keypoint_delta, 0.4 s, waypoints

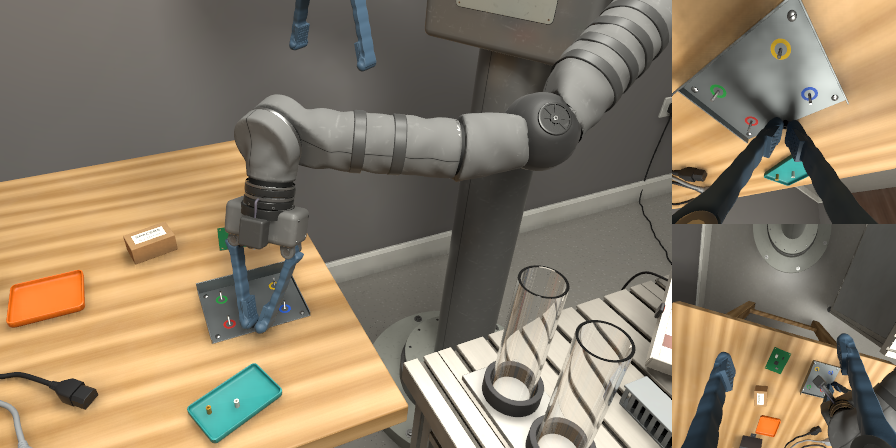R -9 278 823, 0 100 0, 74 0 -67, 124. L -109 541 521, -13 93 -35, 94 0 -35, 4. Camera 561, 0 59 81, 100 0 0

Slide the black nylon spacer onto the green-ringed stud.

L484460514496500501504500498
